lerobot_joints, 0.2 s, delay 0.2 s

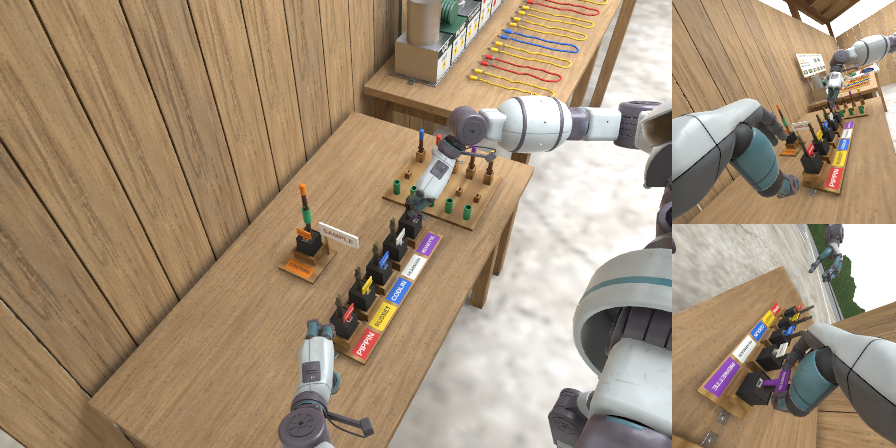R joints 46 55 -39 113 80 -58 -66, 629 -208 148, 42 2 -91, -7 100 -1, 25, tips 22 26 153, 23 87 155, 8 56 79. L joints 6 84 -15 116 160 -25 -85, 540 319 214, 22 -52 -83, -59 60 -54, 68, tips 21 -14 153, 30 -102 155, 6 -102 155. Torso joints 521. Base. Camera 150 735 1242, 42 -52 -74, -82 -57 -7
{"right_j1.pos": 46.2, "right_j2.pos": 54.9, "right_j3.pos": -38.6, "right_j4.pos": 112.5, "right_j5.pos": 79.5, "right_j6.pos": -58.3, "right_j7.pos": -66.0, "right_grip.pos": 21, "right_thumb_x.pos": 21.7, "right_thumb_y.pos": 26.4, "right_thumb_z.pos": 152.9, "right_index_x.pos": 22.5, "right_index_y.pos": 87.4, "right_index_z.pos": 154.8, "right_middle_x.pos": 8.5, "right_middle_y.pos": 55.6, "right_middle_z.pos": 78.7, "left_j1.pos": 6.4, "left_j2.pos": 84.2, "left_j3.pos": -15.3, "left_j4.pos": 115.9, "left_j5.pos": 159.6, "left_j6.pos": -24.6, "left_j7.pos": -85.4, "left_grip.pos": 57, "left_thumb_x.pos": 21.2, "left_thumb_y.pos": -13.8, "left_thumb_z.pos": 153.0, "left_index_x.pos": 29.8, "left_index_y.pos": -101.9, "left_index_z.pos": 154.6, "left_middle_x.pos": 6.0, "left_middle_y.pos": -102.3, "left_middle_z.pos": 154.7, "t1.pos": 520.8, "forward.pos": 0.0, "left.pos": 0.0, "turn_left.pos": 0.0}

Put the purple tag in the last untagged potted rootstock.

{"right_j1.pos": 45.5, "right_j2.pos": 54.4, "right_j3.pos": -39.0, "right_j4.pos": 111.6, "right_j5.pos": 79.4, "right_j6.pos": -57.7, "right_j7.pos": -66.8, "right_grip.pos": 8, "right_thumb_x.pos": 23.3, "right_thumb_y.pos": 39.6, "right_thumb_z.pos": 150.7, "right_index_x.pos": 23.5, "right_index_y.pos": 73.9, "right_index_z.pos": 152.3, "right_middle_x.pos": 8.5, "right_middle_y.pos": 56.0, "right_middle_z.pos": 78.7, "left_j1.pos": 6.4, "left_j2.pos": 84.2, "left_j3.pos": -15.3, "left_j4.pos": 115.8, "left_j5.pos": 159.6, "left_j6.pos": -24.6, "left_j7.pos": -85.4, "left_grip.pos": 58, "left_thumb_x.pos": 21.0, "left_thumb_y.pos": -13.9, "left_thumb_z.pos": 152.8, "left_index_x.pos": 29.8, "left_index_y.pos": -101.9, "left_index_z.pos": 154.7, "left_middle_x.pos": 6.1, "left_middle_y.pos": -102.5, "left_middle_z.pos": 154.3, "t1.pos": 520.8, "forward.pos": 0.0, "left.pos": 0.0, "turn_left.pos": 0.0}
